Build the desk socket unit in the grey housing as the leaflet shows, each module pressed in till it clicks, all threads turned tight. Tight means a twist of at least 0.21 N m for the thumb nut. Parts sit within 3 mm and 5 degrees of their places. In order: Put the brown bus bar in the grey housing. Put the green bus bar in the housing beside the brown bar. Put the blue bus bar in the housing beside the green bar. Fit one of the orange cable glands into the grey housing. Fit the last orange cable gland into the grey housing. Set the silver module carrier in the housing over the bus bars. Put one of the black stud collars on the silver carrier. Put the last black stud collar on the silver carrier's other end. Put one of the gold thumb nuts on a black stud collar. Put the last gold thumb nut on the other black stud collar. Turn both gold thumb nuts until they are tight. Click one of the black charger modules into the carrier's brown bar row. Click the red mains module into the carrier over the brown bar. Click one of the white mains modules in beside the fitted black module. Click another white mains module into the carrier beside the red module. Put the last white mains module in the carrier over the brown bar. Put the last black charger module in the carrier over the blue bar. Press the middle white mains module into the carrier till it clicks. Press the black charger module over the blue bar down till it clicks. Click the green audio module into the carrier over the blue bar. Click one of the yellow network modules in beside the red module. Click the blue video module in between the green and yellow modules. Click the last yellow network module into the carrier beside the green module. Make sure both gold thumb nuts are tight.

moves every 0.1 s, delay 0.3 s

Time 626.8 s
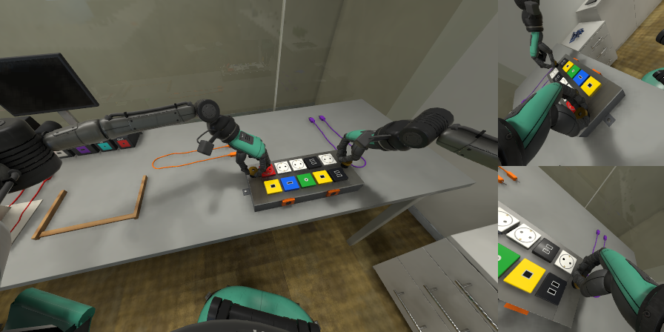C549 R573599341499600500482500598000t528550617i523557624m505563624r489543556l478542551e621546243 L499598333501600498400501508016t517468623i524441624m505433626r490457556l478458551e403543298 E512540

Rt485466507i500512501m501509501l500499503 Lt498501500i499499500m500498500
Rt483472503i500505500m501504500r500500504l500500502 Lt498504500i499497500m500496500
R501501500t492490500i500501500m500501500 L501499502t497507500i499492500m501495500r500501502l500501501
R499497500t500503500l501500502 L499497501t496507500i499491500m502497499r500502506l501502505
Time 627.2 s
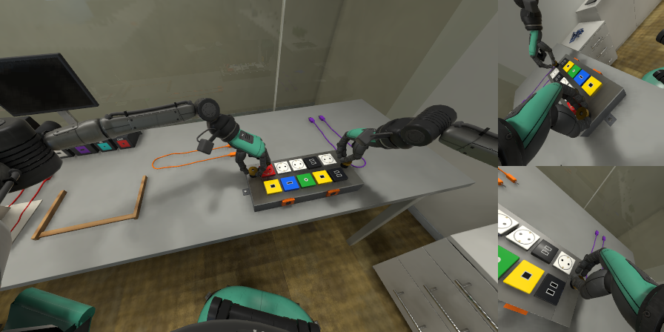C549 R573597341499600500483500598016t526538621i524568625m506569625r490540562l479539556e621545243 L499598333501600499400501508021t518471624i525437625m504432626r490457556l478458551e404543298 E512540

R502487499500502500500t503508500 L498488500t496506500i500494500r500502504l500502504
R508476496500504500500t503502500i500503500m500503500 L496478500500499500500t499503501i500497501m501499500r500502506
R518464492500509500500t502494500i500509500m500509500 L483471502500493500500t500506501i500493501m501494500r500501505l501502503
R528456487500514500500t501487500i500514500m500514500e508481484 L467471504500487501500t501510500i500488500m501488500l501501503e473484480
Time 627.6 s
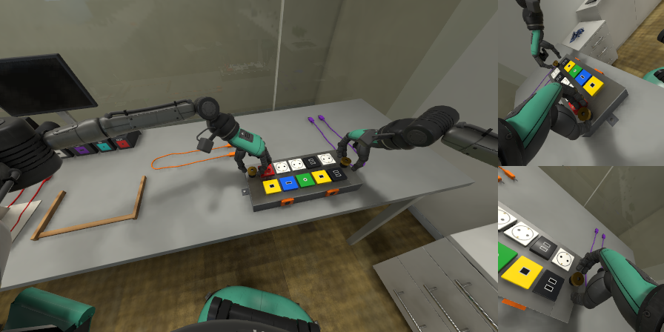C549 R574598341499600499483501598043t512515624i524573625m506573625r490540566l478539558e620545242 L499597334500600499400501508034t516478624i524430625m505427626r490458558l478460553e403542297 E512540

R536453484500519500500t500484500i500516500m500517500 L452479506500482501500t500515500i500484500m501484500e465485470
R537454484500520500500t500482500i500517500m500517500 L445488506500479500500t500517500i500483500m500483500r500500501l500500501
R532463486499517500500t500482499i500516500m500517500 L441498507500478500500t500518500i500483500m500483500r500500501l500500501
R524472490499512500500t500486499m500514500 L441503508500478500500t500516498i499488500m500483500
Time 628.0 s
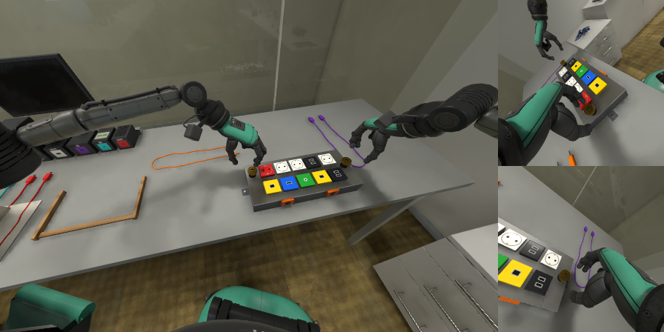C549 R581585338499600499495500600054t515513624i524581625m506581625r490540566l479539559e623540238 L492587335500600499400500499049t515485625i524421626m506421625r490460565l479462557e397538293 E512540

R514486494499507499500i500507499 L443506508499478501500i500490499l500499501
R505494498 L446507507499479501500
L456506506500483501500
L468504503500488500500
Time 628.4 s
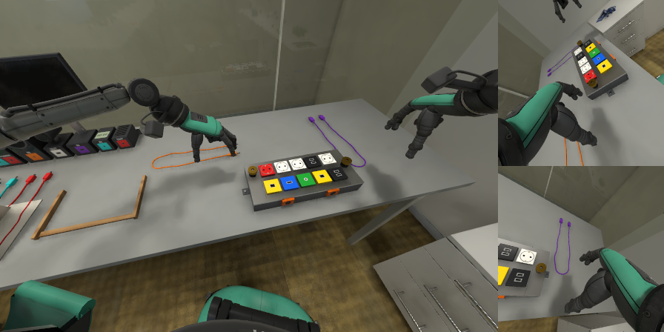C549 R594569332499600500518501598096t515491624i524603625m506603626r490540566l479539559e625535232 L469584338501600500405501469093t515508624i524399626m507399626r490460566l479462559e383535277 E512540

L483501502500494500500
R501500500
hold
hold
